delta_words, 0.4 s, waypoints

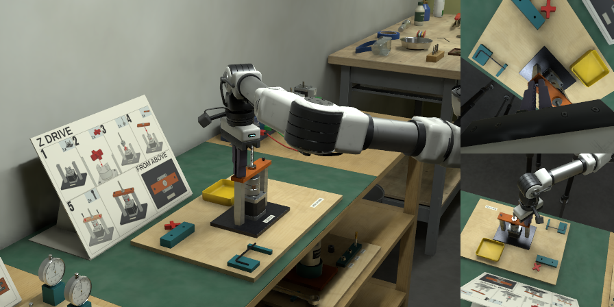R 24 599 1485, 0 100 1, -45 -1 89, 7. Base. Camera 761, 0 35 94, 100 0 0

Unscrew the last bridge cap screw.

R down 1 ccw 49 open 10 B500500500
